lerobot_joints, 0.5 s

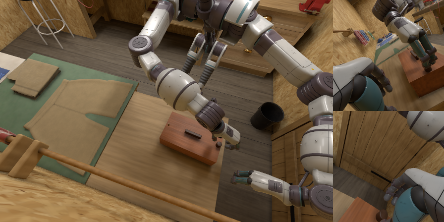R joints 116 -11 -87 69 101 -59 -28, 613 445 956, 0 0 -100, -23 97 0, 44, tips 21 26 153, 34 90 155, 9 91 154. L joints 109 71 -78 62 138 -83 -84, 727 590 979, 7 -25 -97, -31 92 -26, 35, tips 21 -30 154, 30 -85 155, 6 -86 155. Torso joints 396. Camera 974 356 1690, -40 -27 -88, -59 81 2
{"right_j1.pos": 116.0, "right_j2.pos": -10.5, "right_j3.pos": -86.7, "right_j4.pos": 68.9, "right_j5.pos": 101.0, "right_j6.pos": -59.0, "right_j7.pos": -28.2, "right_grip.pos": 37, "right_thumb_x.pos": 21.4, "right_thumb_y.pos": 26.0, "right_thumb_z.pos": 153.3, "right_index_x.pos": 33.9, "right_index_y.pos": 89.7, "right_index_z.pos": 154.5, "right_middle_x.pos": 8.6, "right_middle_y.pos": 90.7, "right_middle_z.pos": 154.3, "left_j1.pos": 108.9, "left_j2.pos": 71.0, "left_j3.pos": -77.5, "left_j4.pos": 62.2, "left_j5.pos": 137.6, "left_j6.pos": -83.2, "left_j7.pos": -83.8, "left_grip.pos": 29, "left_thumb_x.pos": 21.1, "left_thumb_y.pos": -30.2, "left_thumb_z.pos": 153.7, "left_index_x.pos": 30.1, "left_index_y.pos": -85.2, "left_index_z.pos": 154.9, "left_middle_x.pos": 5.7, "left_middle_y.pos": -85.9, "left_middle_z.pos": 155.0, "t1.pos": 395.6}

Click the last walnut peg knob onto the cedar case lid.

{"right_j1.pos": 117.4, "right_j2.pos": -3.9, "right_j3.pos": -87.3, "right_j4.pos": 82.9, "right_j5.pos": 100.1, "right_j6.pos": -57.9, "right_j7.pos": -21.7, "right_grip.pos": 37, "right_thumb_x.pos": 21.6, "right_thumb_y.pos": 26.0, "right_thumb_z.pos": 153.3, "right_index_x.pos": 33.2, "right_index_y.pos": 89.8, "right_index_z.pos": 154.5, "right_middle_x.pos": 8.7, "right_middle_y.pos": 91.2, "right_middle_z.pos": 154.3, "left_j1.pos": 108.9, "left_j2.pos": 70.9, "left_j3.pos": -77.5, "left_j4.pos": 62.1, "left_j5.pos": 137.7, "left_j6.pos": -83.2, "left_j7.pos": -83.9, "left_grip.pos": 29, "left_thumb_x.pos": 21.0, "left_thumb_y.pos": -30.3, "left_thumb_z.pos": 153.7, "left_index_x.pos": 29.9, "left_index_y.pos": -85.6, "left_index_z.pos": 155.0, "left_middle_x.pos": 5.8, "left_middle_y.pos": -86.1, "left_middle_z.pos": 154.6, "t1.pos": 395.9}
